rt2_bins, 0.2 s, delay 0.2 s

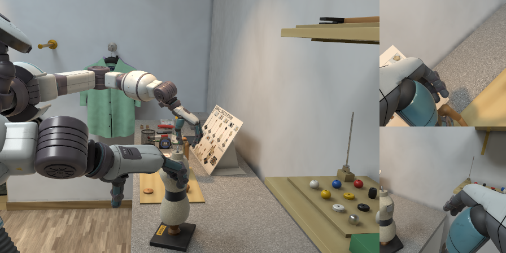R 679 -447 323, 9 52 -85, 88 35 31, 119, tips 21 -14 152, 30 130 154, 6 130 155. L 715 409 173, 0 0 -100, -100 5 0, 39, tips 21 -28 153, 34 -87 155, 9 -87 155. Base. Camera 804 -1164 660, -5 97 -25, 100 7 5

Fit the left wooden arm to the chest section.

0 128 128 128 128 128 128 0 128 128 128 128 128 128 128 128 128 128 128 128 128 128 128 177 128 128 128 129 130 128 128 129 128 128 128 128
